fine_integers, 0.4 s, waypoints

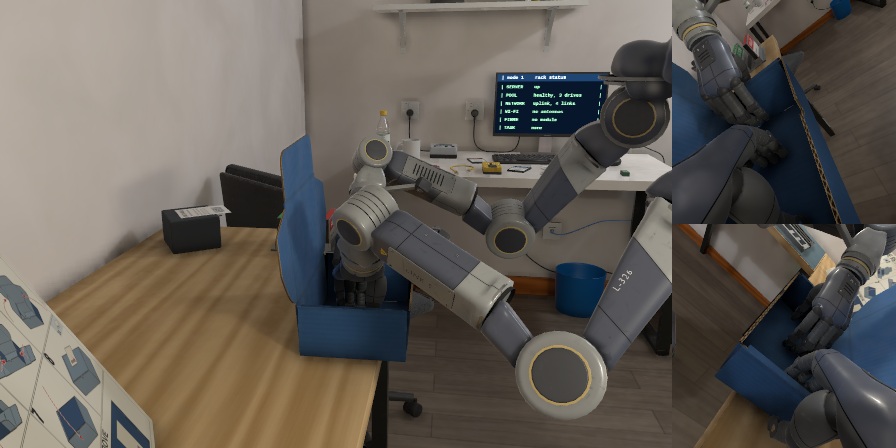R 529 -120 828, 8 1 -100, -3 100 0, 36, tips 15 28 124, 21 80 126, 4 77 125, -12 74 122, -28 68 110. L 502 34 817, 1 0 -100, -19 98 0, 71, tips 15 -4 125, 21 -90 125, 4 -90 125, -12 -93 122, -28 -93 107. Base. Camera 391 929 1238, 17 -95 -27, -98 -17 -1
52929,-11985,82829,-416,30657,64,3561,1490,2802,12422,2096,8032,12556,422,7693,12522,-1247,7440,12164,-2805,6798,10956,50208,3421,81690,-3062,31160,-28,7099,1459,-407,12455,2087,-8985,12540,424,-9026,12485,-1221,-9252,12170,-2769,-9332,10724,0,0,0

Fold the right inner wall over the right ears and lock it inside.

53016,-12041,82757,-371,30695,36,3133,1513,3308,12421,2096,8026,12559,422,7793,12522,-1240,7394,12160,-2789,6780,10952,50100,3563,80694,-3018,31250,86,7284,1454,-342,12464,2048,-9021,12542,429,-9067,12481,-1224,-9220,12113,-2750,-9315,10771,0,6,0
